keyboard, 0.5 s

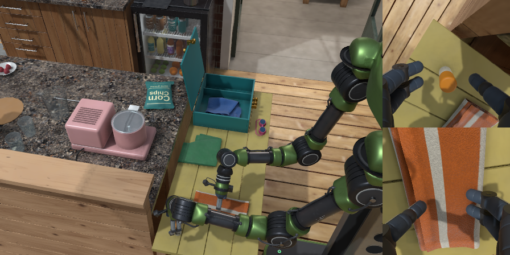R 122 1421 921, 0 100 0, 25 0 97, 53, tips 0 -36 145, 12 35 147, -12 34 146. L -91 1356 784, -17 99 3, -29 -8 95, 61, tips 0 40 145, 12 -39 147, -12 -39 146. Base. Camera 1472, 0 72 70, 100 1 0

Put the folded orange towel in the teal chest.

R> f8 L> d20 f19 w14 k1 l7
